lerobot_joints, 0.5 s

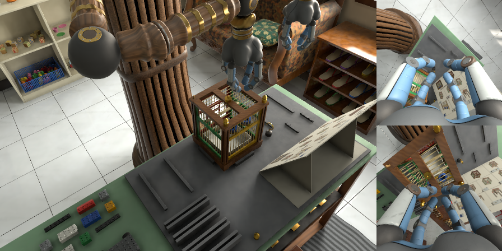R joints 27 79 -96 120 74 -89 78, 524 18 357, 5 2 -100, 96 26 6, 22, tips 0 -21 179, 21 0 178, 0 20 178, -21 0 178. L joints 84 72 -99 135 70 -96 -44, 459 363 341, 0 0 -100, 9 100 0, 36, tips 0 28 179, 28 0 179, 0 -28 179, -28 1 178. Torso joints 541. Base. Camera 1054 -528 973, -58 35 -73, 58 81 -7
{"right_j1.pos": 27.3, "right_j2.pos": 78.9, "right_j3.pos": -96.1, "right_j4.pos": 120.2, "right_j5.pos": 74.1, "right_j6.pos": -89.1, "right_j7.pos": 78.1, "right_grip.pos": 11, "right_thumb_x.pos": 0.0, "right_thumb_y.pos": -21.4, "right_thumb_z.pos": 178.6, "right_index_x.pos": 20.7, "right_index_y.pos": -0.5, "right_index_z.pos": 178.0, "right_middle_x.pos": 0.1, "right_middle_y.pos": 20.4, "right_middle_z.pos": 178.1, "right_ring_x.pos": -20.6, "right_ring_y.pos": 0.4, "right_ring_z.pos": 178.0, "left_j1.pos": 84.0, "left_j2.pos": 72.1, "left_j3.pos": -99.3, "left_j4.pos": 134.9, "left_j5.pos": 70.4, "left_j6.pos": -96.0, "left_j7.pos": -43.6, "left_grip.pos": 19, "left_thumb_x.pos": 0.0, "left_thumb_y.pos": 28.3, "left_thumb_z.pos": 179.1, "left_index_x.pos": 27.8, "left_index_y.pos": -0.1, "left_index_z.pos": 178.8, "left_middle_x.pos": 0.3, "left_middle_y.pos": -27.7, "left_middle_z.pos": 178.7, "left_ring_x.pos": -27.7, "left_ring_y.pos": 0.5, "left_ring_z.pos": 178.2, "t1.pos": 540.6, "forward.pos": 0.0, "left.pos": 0.0, "turn_left.pos": 0.0}

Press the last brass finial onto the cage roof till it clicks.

{"right_j1.pos": 34.8, "right_j2.pos": 78.3, "right_j3.pos": -99.0, "right_j4.pos": 111.9, "right_j5.pos": 69.8, "right_j6.pos": -83.0, "right_j7.pos": 64.0, "right_grip.pos": 13, "right_thumb_x.pos": 0.0, "right_thumb_y.pos": -22.2, "right_thumb_z.pos": 179.1, "right_index_x.pos": 22.3, "right_index_y.pos": -0.4, "right_index_z.pos": 178.7, "right_middle_x.pos": 0.1, "right_middle_y.pos": 22.0, "right_middle_z.pos": 178.9, "right_ring_x.pos": -22.0, "right_ring_y.pos": 0.4, "right_ring_z.pos": 178.7, "left_j1.pos": 84.0, "left_j2.pos": 72.1, "left_j3.pos": -99.3, "left_j4.pos": 134.9, "left_j5.pos": 70.4, "left_j6.pos": -95.9, "left_j7.pos": -43.7, "left_grip.pos": 18, "left_thumb_x.pos": 0.0, "left_thumb_y.pos": 28.2, "left_thumb_z.pos": 179.2, "left_index_x.pos": 27.7, "left_index_y.pos": -0.7, "left_index_z.pos": 178.3, "left_middle_x.pos": 0.9, "left_middle_y.pos": -28.0, "left_middle_z.pos": 177.9, "left_ring_x.pos": -28.4, "left_ring_y.pos": 0.1, "left_ring_z.pos": 178.5, "t1.pos": 540.7, "forward.pos": 0.0, "left.pos": -0.1, "turn_left.pos": 0.0}
